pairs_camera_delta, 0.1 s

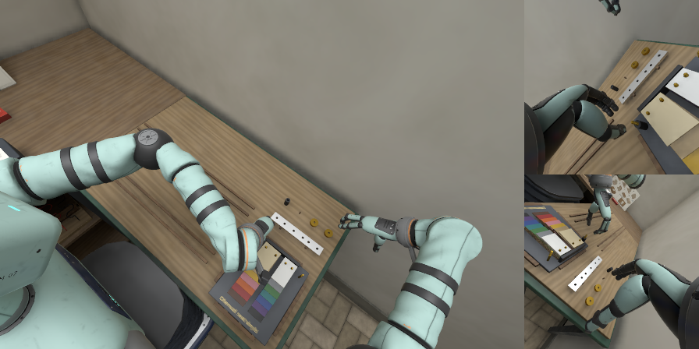R 249 160 611, -11 51 85, -78 -57 24, 81, tips 13 -10 103, 18 89 104, 3 90 105. L -7 163 649, -17 43 89, -61 66 -44, 25, tips 13 -21 104, 20 -58 105, 5 -58 105. Base. Camera 1599, 11 -51 -85

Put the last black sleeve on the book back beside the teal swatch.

R: position x=-1 y=-2 z=+1 rotation rx=+0.0 ry=+0.1 rz=+0.0 thumb thumb_x=+0 thumb_y=+0 thumb_z=+0 index index_x=+0 index_y=+0 index_z=+0 middle middle_x=+0 middle_y=+0 middle_z=+0 | L: position x=-1 y=-1 z=+1 grip=+1 thumb thumb_x=+0 thumb_y=+0 thumb_z=+0 middle middle_x=+0 middle_y=+0 middle_z=+0 | base forward=-3 left=-6 turn_left=+0.0
